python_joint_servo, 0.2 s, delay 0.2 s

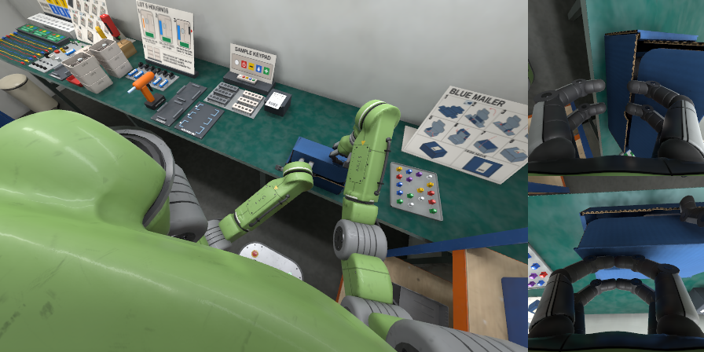R joints -17 4 58 62 115 150 43, 557 -65 155, 18 0 -98, -1 100 0, 0, tips 19 -8 130, 18 5 130, -18 6 131, -18 -6 131. L joints -30 -32 50 97 17 -105 -119, 468 55 77, 54 1 -84, 84 1 54, 27, tips 18 21 130, 18 -22 131, -18 -21 131, -18 22 131. Torso joints 696. Base. Camera 89 30 723, 42 22 -88, 46 -89 0
right.servo_j([-0.298, 0.065, 1.006, 1.083, 2.009, 2.613, 0.756])
right.gripper.move(0.000)
right.move_thumb(0.019, -0.008, 0.130)
right.move_index(0.018, 0.005, 0.130)
right.move_middle(-0.018, 0.006, 0.131)
right.move_ring(-0.018, -0.006, 0.131)
left.servo_j([-0.526, -0.555, 0.881, 1.689, 0.295, -1.837, -2.082])
left.gripper.move(0.027)
left.move_thumb(0.018, 0.021, 0.130)
left.move_index(0.018, -0.022, 0.131)
left.move_middle(-0.018, -0.021, 0.131)
left.move_ring(-0.018, 0.022, 0.131)
torso.move(0.696)
base.move(0.000, 0.000, 0.000)

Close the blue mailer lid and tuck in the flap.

right.servo_j([-0.301, 0.040, 0.989, 1.116, 2.023, 2.596, 0.772])
right.move_thumb(0.019, 0.000, 0.125)
right.move_index(0.018, -0.007, 0.123)
right.move_middle(-0.018, -0.007, 0.122)
right.move_ring(-0.018, 0.007, 0.122)
left.servo_j([-0.515, -0.546, 0.910, 1.660, 0.354, -1.905, -2.061])
left.move_thumb(0.019, 0.021, 0.131)
left.move_index(0.018, -0.021, 0.131)
